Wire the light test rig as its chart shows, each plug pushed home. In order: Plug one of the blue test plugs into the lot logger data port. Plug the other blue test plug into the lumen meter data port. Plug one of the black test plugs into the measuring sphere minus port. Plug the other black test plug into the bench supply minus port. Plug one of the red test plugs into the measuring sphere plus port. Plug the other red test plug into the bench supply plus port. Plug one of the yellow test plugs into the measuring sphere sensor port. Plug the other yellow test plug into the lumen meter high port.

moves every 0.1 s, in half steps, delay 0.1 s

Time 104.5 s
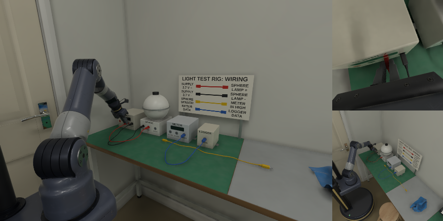C514 R425589522526587541585500447011e416496424

R502498496
hold
hold
R502498496500500500514
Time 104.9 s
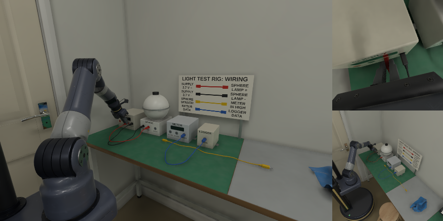C514 R425589522526586543585500448011e416495423

hold
hold
hold
R495488491
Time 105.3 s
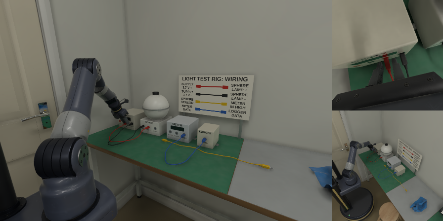C514 R425589521526587543585500448025e416495423

R489470477
R492454461501492498500
R506448445499480497500
R531458439499470497500
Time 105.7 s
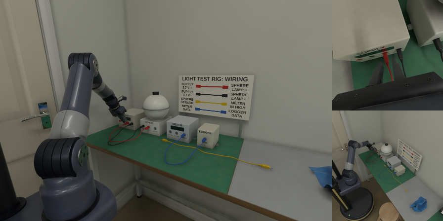C514 R423582516525586544588499452025e415490418

R557480445499466497500
R575494449497466496505
R584500449499466497500
R583500451499466497500
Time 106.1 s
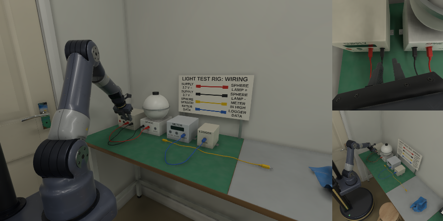C514 R436578504515586548597497475030e422481406

R582500452500466496500
R583500451500466496500
R583502451500466496500
R583502451500466496500
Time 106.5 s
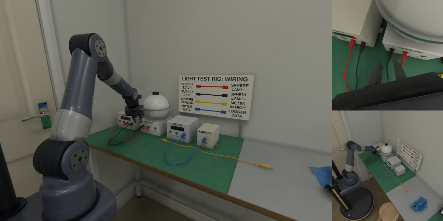C514 R454579493504586551600495500030e432478398

R583500451500466496500
R583500451501464494500
R583502451501464494500
R583502451500464496500
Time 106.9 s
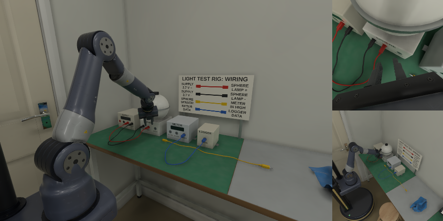C514 R472579482493586551596492526030e441478394

R580502452502466496500
R577514454502468496500
R569532457500468496500
R550544468500472496500
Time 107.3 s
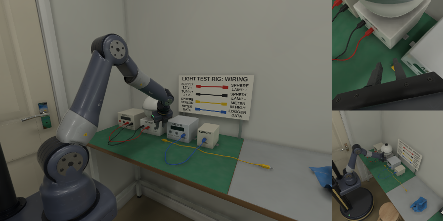C514 R490582472482586548586490550030e452481393

R525546485502480496500
R507534494501488498500
R501516498
hold
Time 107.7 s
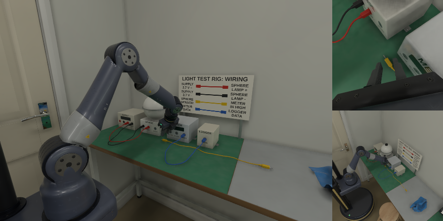C514 R495590469477586546579488561030e461486396

hold
R498498499
hold
hold
R498498499
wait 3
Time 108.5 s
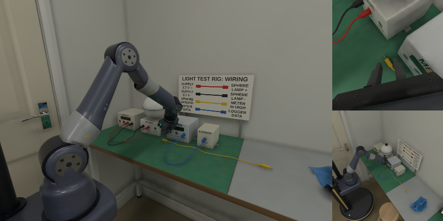C514 R494590469478586546579488561030e460486396

R498514504
R497530507
R497538505
R499536502501502498500
R500526500
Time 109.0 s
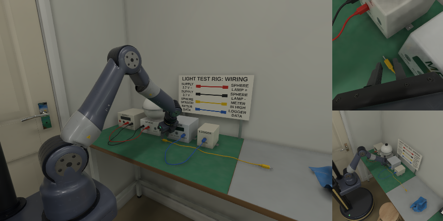C514 R494596471478586546578488561030e462489399

R500516500
R501508498
R499502497
hold
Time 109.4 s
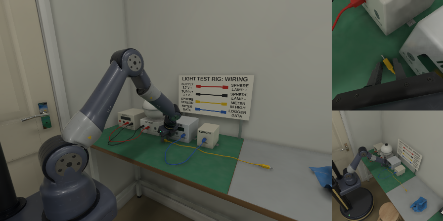C514 R494600471478586546579487560030e464490400

hold
R501500498500500500470
hold
hold
R498500499
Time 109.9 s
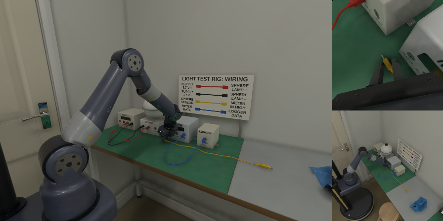C514 R494600471478586546579487560018e464491400

hold
hold
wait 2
R496498498
R493482492499504502500
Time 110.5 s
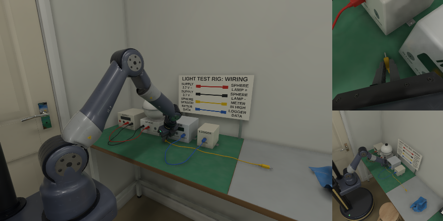C514 R494600471479586546579487560012e464490400

R492464485499510502500
R491454482499522502500
R490454484499530502500
R487454485498534504500
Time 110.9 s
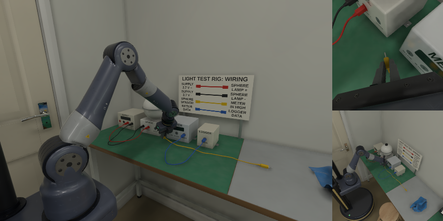C514 R492593468483586548586489550012e459486396

R486456487500534504500
R480460491500534504500
R473464496498534504500
R467468500498536504500
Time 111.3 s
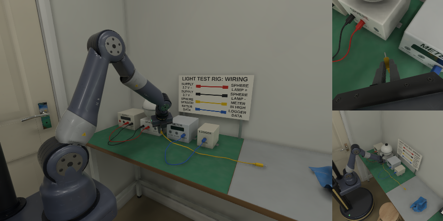C514 R489584466494586551596492526012e450479389

R461474504498534504500
R459480507500534504500
R458482509500534504500
R458484509500534504500
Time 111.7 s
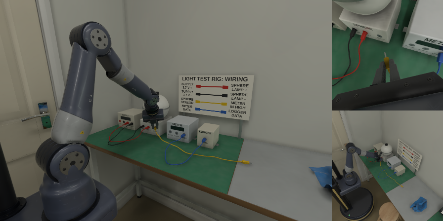C514 R480579467505586550600494499012e440474385

R458484514500536504500
R464486521500536504500
R470488530502536505500
R487492538503536504500
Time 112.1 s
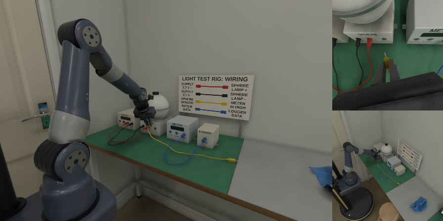C514 R472576470515587547597496476012e434472383

R504496539503534504500
R515498538503530504500
R519502531501524503500
R511502519501514503500
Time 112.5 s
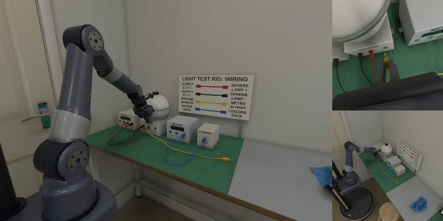C514 R473575480525586544587499451012e433474389

hold
hold
hold
hold
hold
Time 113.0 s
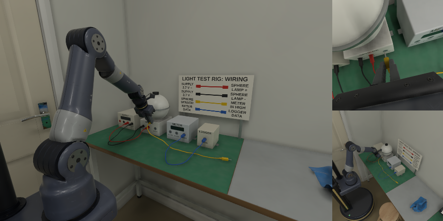C514 R473575482526587543585500448012e434475392

R502500496
hold
R501498498
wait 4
R500516500
R497532501
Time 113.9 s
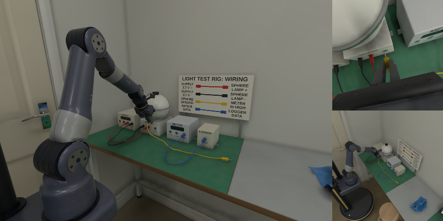C514 R474575481526587543585500448012e434475392

R497542501498500499500
R496546503
R499542506
R501534507
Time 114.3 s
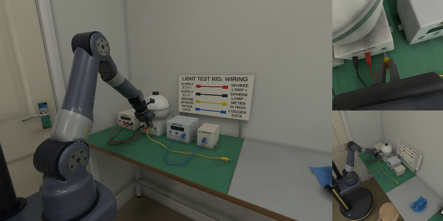C514 R473583482526587542585499448012e435478397

R505520509
R507510512
R510502511
R509500509
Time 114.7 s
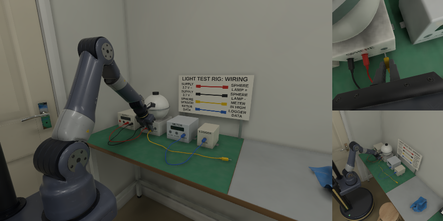C514 R474589485526587542585499448012e437480402

R508498511
R507498512
R507498512
R510498516
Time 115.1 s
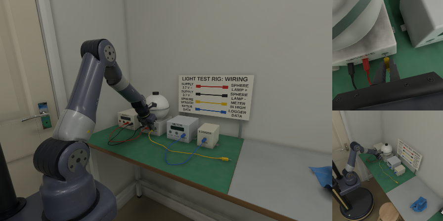C514 R476590487526587542585499448012e438482403

R512498517502500501500
R511498519
R511498519503500499500
hold
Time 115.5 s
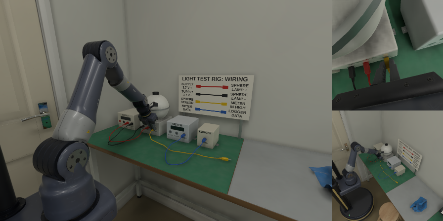C514 R477589489525588541585500448012e439483405

R506498510
R503500504
R500500500
R499498497
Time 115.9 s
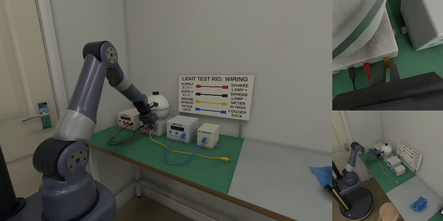C514 R477589489525588541585500448012e439483405

hold
R499498497
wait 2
R499498497500500500513
hold
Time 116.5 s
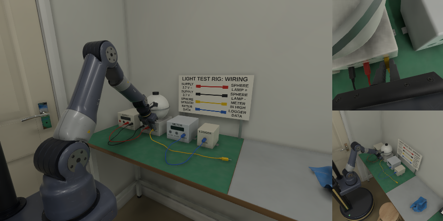C514 R477590489526587542585500448012e439483405

hold
R501498498
R496488489
R487468476
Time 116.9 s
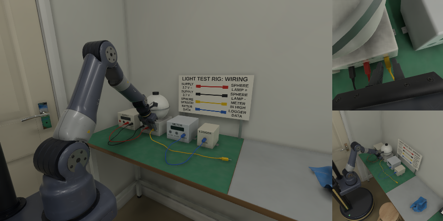C514 R477589489526587542585500448025e439483405

R491454458500508500500
R508448442500520500500
R536458433500528500500
R563480437500532500500
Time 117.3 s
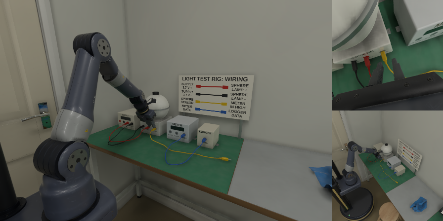C514 R476581481529587540581500442025e435477395

R579496440500532500500
R583502442500530500500
R584500442500530500500
R584500444500530500500
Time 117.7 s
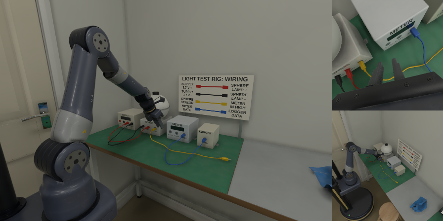C514 R492578467537587532565500424025e438475389

R584500442500530500500
R584500442498532499500
R583500442499532497500
R583500442501530498500
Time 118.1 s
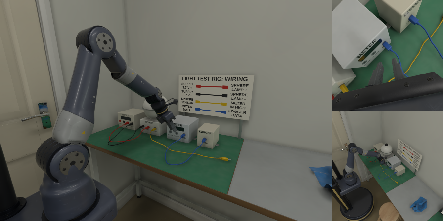C514 R510579455543587523546500411025e444476388

R582500443500530500500
R582500443500530500500
R583500442499530497500
R583500442499532497500
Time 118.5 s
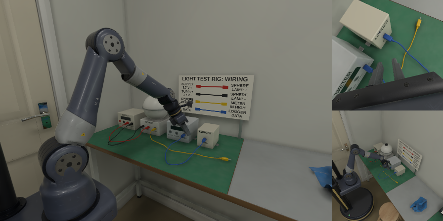C514 R526579444547587514528500404025e451478387

R581500445500530500500
R584500442500530500500
R582500443500530500500
R582500443501530498500
